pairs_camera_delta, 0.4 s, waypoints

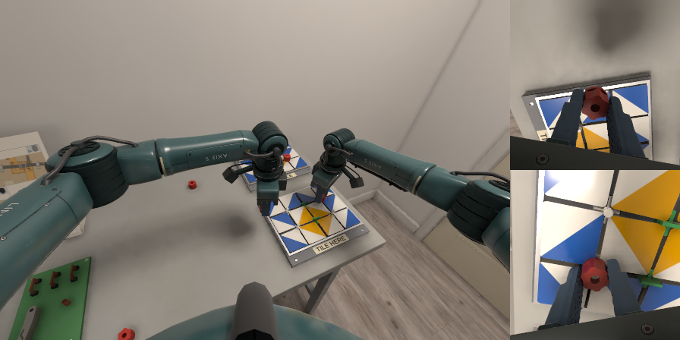R 212 83 698, -1 73 68, -67 50 -55, 27. L 27 96 575, 0 74 67, 0 -67 74, 26. Base. Head 0 42. Camera 572, 0 -74 -67

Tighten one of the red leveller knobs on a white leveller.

R: position x=+0 y=+0 z=+1 rotation rx=+0.0 ry=+0.1 rz=+0.0 grip=+15 | L: position x=+0 y=+0 z=+0 rotation rx=-0.1 ry=+0.2 rz=+0.0 grip=-25 | base forward=+0 left=+0 turn_left=+0.0 | head pan=-0.1 tilt=+0.0
